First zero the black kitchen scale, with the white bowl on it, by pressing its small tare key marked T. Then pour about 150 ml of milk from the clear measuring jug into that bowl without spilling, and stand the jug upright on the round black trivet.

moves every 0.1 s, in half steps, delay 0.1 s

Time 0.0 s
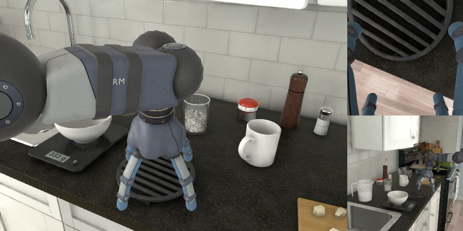C527 R495591360500599513571509430150t500414647i586500647m500586647r414500647e463523306

hold
R498500500498498494500t500504500i496500500m500496500r504500500
R494500502498494482500t500507500i493500500m500493500r507500500
R488500504498494478500t500510500i491500500m500491500r509500500
R486498504500496482500t500510500i490500500m500490500r510500500
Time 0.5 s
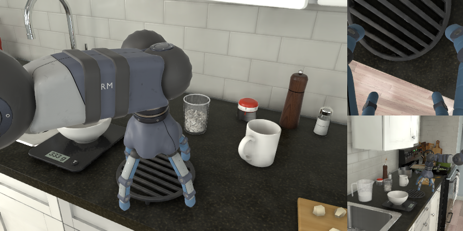C527 R495591360508599513573503432144t500420647i580500647m500580647r420500647e460525306

R476496510506498484500t500508500i490500500m500490500r510500500
R454494518514496484500t500506500i489500500m500489500r511500500
R438492524520496484500t500505500i489500500m500489500r511500500
R430490528528496488500t500506500i489500500m500489500r511500500
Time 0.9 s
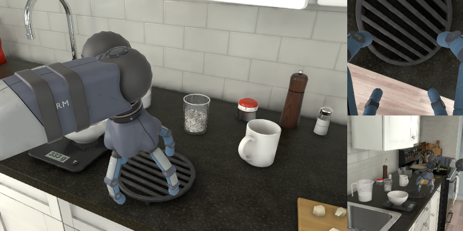C527 R488589363519596519575498434120t500430647i567500647m500567647r433500647e450534303

R422490528532496494500t500507500i489500500m500489500r511500500e404560438
R418486532532492496500t500507500i491500500m500491500r509500500e406550438
R410484536530488498500t500508500i496500500m500496500r504500500e416536444
R408482540524486498500t500508500i497500500m500497500r503500500e432522458
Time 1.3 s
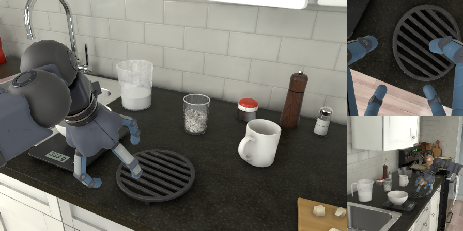C527 R471587371522589541578509438100t500439647i555500647m500555647r445500647e431545292

R406482540516484498500t500500499i495500499m500495499r505500499e448514474
R412484538508484498500t500507499i482500497m500482497r518500497e464508490
R422486534504486498500t500499500i500500499m500500499r500500499e474504502
R440490526502488500500t500503500i505500500m500505500r495500500
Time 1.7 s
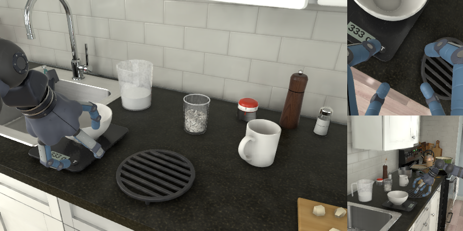C527 R451583379517584551585514449083t500446646i545500645m500545645r455500645e420548286

R458494518500492500500t500502500i507500501m500507501r492500501
R478496512500496500500t500502500i504500501m500504501r496500501
R488498506500498500500
hold
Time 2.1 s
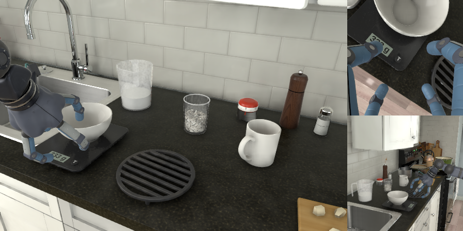C527 R443582383514584553587514454089t500447646i552500647m500552647r447500647e417548287

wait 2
Rt500506502i498500501m500498501r502500501
Rt500525505i490501505m500490505r510501505
Rt500548501i479503508m499479508r521502508
Rt500563489i472504507m499472507r528503507
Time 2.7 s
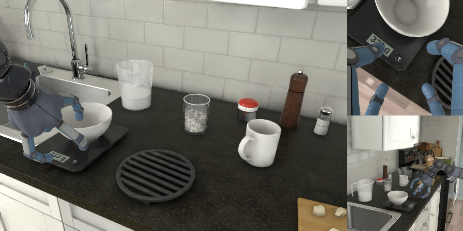C527 R443582383514584553587514454080t500455649i551500648m500551648r449500648e417548287

Rt500554482i478503504m499478504r522502504
hold
Rm500494500r506500500
Rt500505496i495500498m500496499r506500498
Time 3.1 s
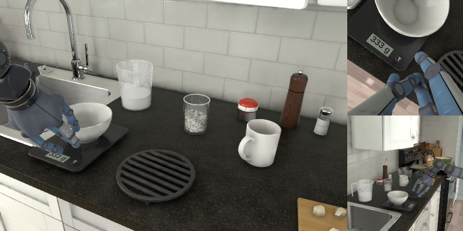C527 R443582383514584553587514454000t500520638i527504656m499528656r473503656e417548287

Rt500497502i491499491m501488490r513499489
Rt500490505i490497474m501485473r506498474
Rt500481509i501496460m501494458r500498460
Ri509497466m501498461r489498465
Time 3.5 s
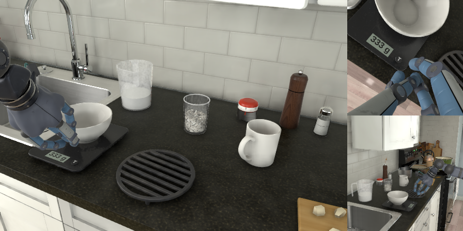C527 R443582383514584553587514454000t500520637i513503645m499525650r488502644e417548287

Rt500481509m501495471
Rt500492503i505500493m500502487
Ri504500497m500503495r497500497
Ri502500497m500502497
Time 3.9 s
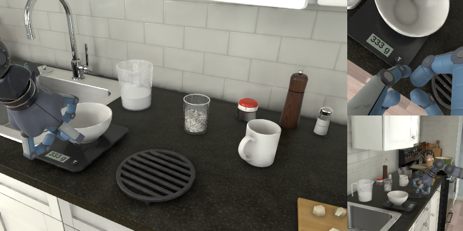C527 R443582383514584553587514454005t500501646i521500612m500522612r478500610e417548287

R500508504m500500498
R500520508
R502534512
R502544516
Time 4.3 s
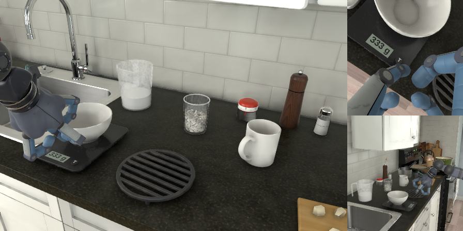C527 R443584383514584553587514453007t500500646i523500609m500523608r477500608e417548288

R502548518
R502544516500498500500
R502540508
R502534504
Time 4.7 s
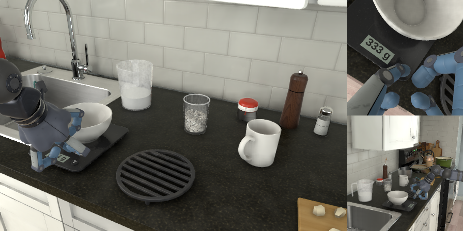C527 R443593387514584552588514454007t500500646i523500609m500523608r477500608e417548290

R500530500
R500524500
R498516500
hold
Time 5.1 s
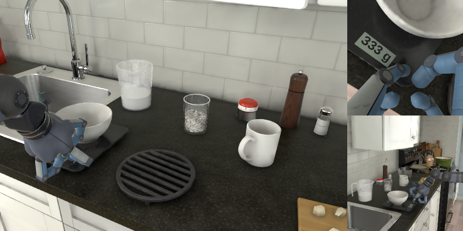C527 R444600387514584553588514454007t500500646i523500609m500523608r477500608e417548290

Rt500499501
hold
Rt500498502
R502506498
R502508498
R500510498t500497502
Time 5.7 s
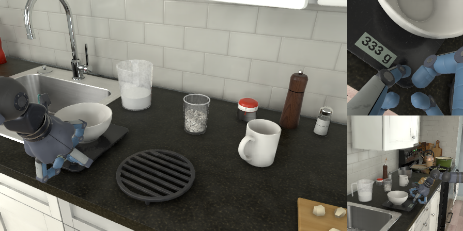C527 R443600388514584553588514454005t500501646i523500609m500523608r477500608e417548290

hold
Rt500496502
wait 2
R500500496t500495503
R500486494500500500500
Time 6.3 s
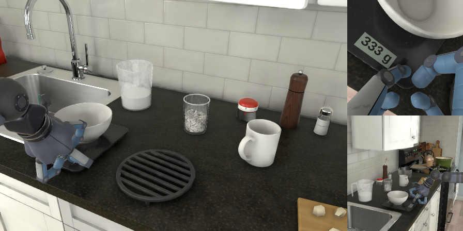C527 R443600388514584553588514454005t500502646i523500609m500523608r477500608e417548290

R498464492502500500500t500495503
R498440494t500500499
R500422500504496496500t500502498
R502410506504492492500t500503498
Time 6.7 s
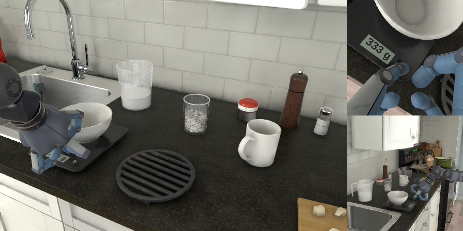C527 R443591386514583554588514455009t500498648i523500609m500523608r477500608e417548288

R504410518506484486500
R508418532506476480500
R512430542506470474500
R514436548506468470500
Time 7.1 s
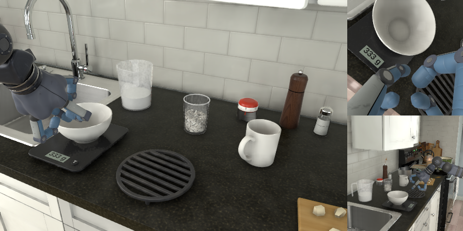C527 R445573391516578560595505468007t500500646i523500609m500523608r477500608e418547292

R514446546506468470500
R512454544506472470500
R510462538506476474500
R506468530504482480500
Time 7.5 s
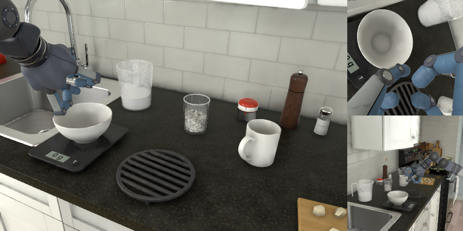C527 R447561401518572567598485490007t500500646i523500609m500523608r477500608e420545299

R508476522504486484500
R504482518502490488500
R504490510500494494500
hold
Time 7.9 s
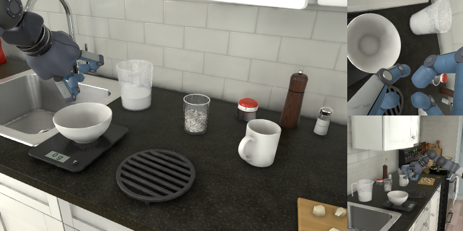C527 R448556406519569570597474499007t500500646i523500609m500523608r477500608e421543303

R502500498
hold
hold
Rt500494503i501500505m500501505r498500505
Rt500472509i512500523m500511523r488500523
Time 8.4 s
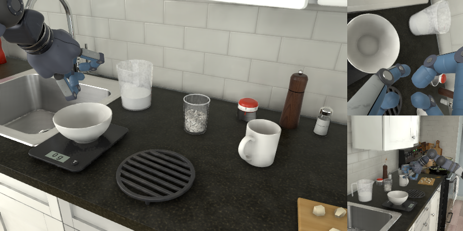C527 R449556406519569570597474499007t500500646i523500609m500523608r477500608e421543304

Rt500445508i536500537m500536537r464500537
Rt500430499i553500531m500553531r447500531
Rt500443492i547500515m500547515r454500515
hold
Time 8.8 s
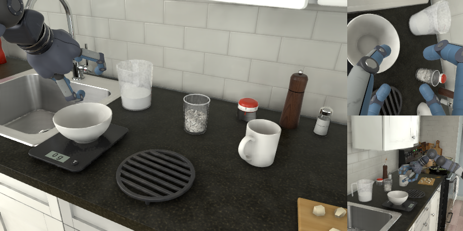C527 R449556406519569570597474499092t500447656i555500646m500555645r445500645e421543304

Rt500487495i514500498m500514498r486500498
Rr493500499
Rt500498499i503500499m500504499
B501502498
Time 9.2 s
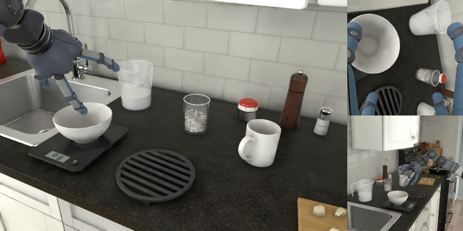C527 R449556406519569570597474499150t500415647i585500647m500585647r415500647e421543304

B502508495
B504516489
Rt500501500 B506524483
B508532477
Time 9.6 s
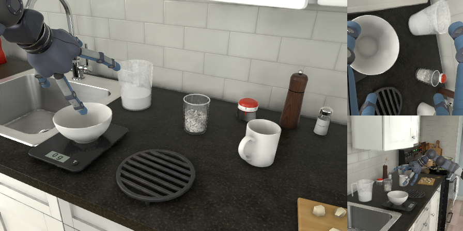C527 R448556408520569570597474498150t500413647i586500647m500586646r414500647e419543306

B510539473
B512545468
B514550464
B515556460
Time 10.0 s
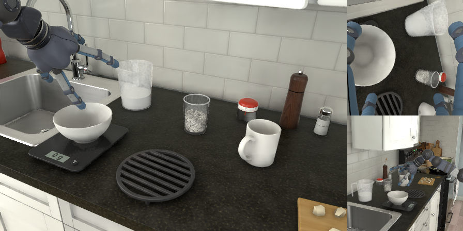C527 R447556415525569568596474490150t500414647i586500647m500586646r414500647e410543316

R500500500500500498500 B517560457
B518564454
B519566452
B520568451
